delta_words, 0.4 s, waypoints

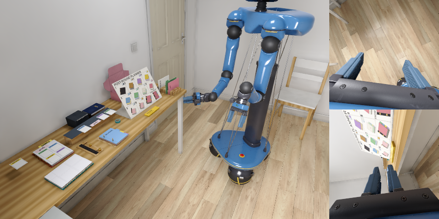R 128 840 1550, -100 9 -2, 9 99 9, 20. L 402 778 1124, -30 89 -35, -37 23 90, 94. Base. Camera 919, -2 51 86, 100 4 0

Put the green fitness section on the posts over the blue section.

R right 2 up 7 away 46 tipnear 18 cw 13 tipright 3 L right 1 up 1 away 1 tipaway 0 B500500500
